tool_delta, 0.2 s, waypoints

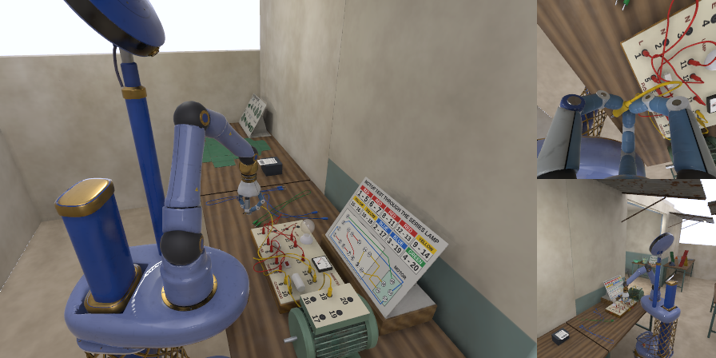R -72 711 1022, 0 100 0, 78 0 -63, 7, tips 0 -14 134, 8 8 131, -6 7 131. Base. Camera 909, 0 48 88, 100 -1 0

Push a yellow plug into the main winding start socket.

R490544453500499485493t500510494i495494496m505493495 B500500500
